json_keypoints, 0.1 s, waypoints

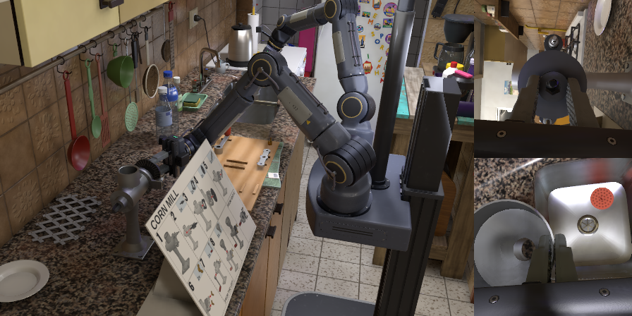R 477 -525 209, 50 7 -86, 1 -100 -8, 4. L 588 320 174, 35 94 -1, -1 -1 -100, 29. Base. Camera 68 1459 853, 21 -86 -46, -97 -25 3
{"right": {"points": [417.2, -534.3, 312.2, 477.0, -513.3, 209.6, 477.3, -537.5, 207.7]}, "left": {"points": [546.4, 208.1, 175.3, 588.2, 320.3, 149.5, 588.6, 320.7, 198.0]}, "base": [0.0, 0.0, 0.000]}

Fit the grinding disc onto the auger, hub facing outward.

{"right": {"points": [416.8, -534.3, 312.2, 476.7, -515.1, 209.5, 477.0, -535.1, 207.9]}, "left": {"points": [545.2, 214.1, 175.5, 587.1, 326.3, 156.5, 587.4, 326.6, 192.2]}, "base": [0.5, -0.1, 0.000]}
